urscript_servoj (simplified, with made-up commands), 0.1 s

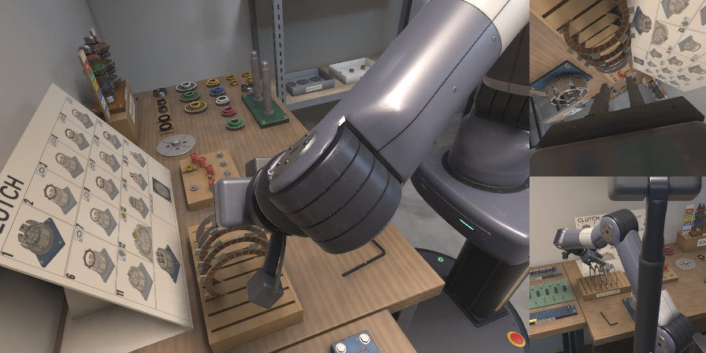R joints -24 45 67 -48 82 -45, 593 58 1052, 19 -73 -66, 96 0 28, 32. Torso joints 525. Base. Camera 635 364 1344, -20 -76 -63, -95 31 -8
servoj([-0.4210, 0.7931, 1.1720, -0.8434, 1.4326, -0.7876])
rq_move(181)
set_torso([0.525])
set_base([0.000, 0.000, 0.0000])

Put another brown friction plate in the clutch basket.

servoj([-0.4702, 0.9088, 0.9564, -0.8741, 1.5270, -0.7861])
set_base([0.000, 0.000, 0.0001])
